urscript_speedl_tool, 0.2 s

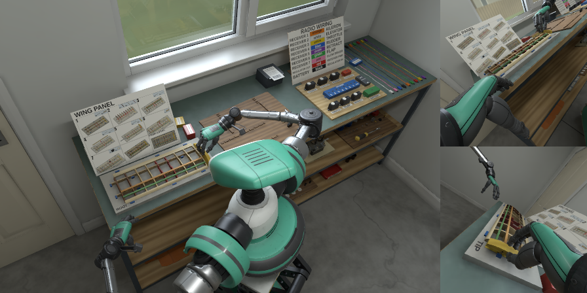R -27 1186 1019, -30 92 -25, -82 -38 -43, 11, tips 16 33 124, 25 58 126, 6 60 125, -10 43 56, -22 42 51. L -285 1233 621, 23 93 28, 11 26 -96, 96, tips 15 12 123, 21 -106 124, 4 -106 125, -13 -107 122, -28 -104 102. Base. Camera 2106, 3 75 66, 100 -4 0

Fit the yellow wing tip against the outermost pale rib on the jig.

speedl(in_tool([-0.003, -0.008, 0.023, 0.00, 0.00, 0.00]), a=5) # right
rq_move(255) # right
set_thumb([0.000, 0.000, 0.000]) # right
set_index([0.000, 0.000, 0.000]) # right
set_middle([0.000, 0.000, 0.000]) # right
set_ring([0.000, 0.000, 0.000]) # right
set_little([0.000, 0.000, 0.000]) # right
speedl(in_tool([0.000, 0.000, 0.000, 0.00, 0.00, 0.00]), a=5) # left
rq_move(0) # left
set_thumb([0.000, 0.000, 0.000]) # left
set_index([0.000, 0.000, 0.000]) # left
set_middle([0.000, 0.000, 0.000]) # left
set_ring([0.000, 0.000, 0.000]) # left
set_little([0.000, 0.000, 0.000]) # left
set_base([0.000, 0.000, 0.00])
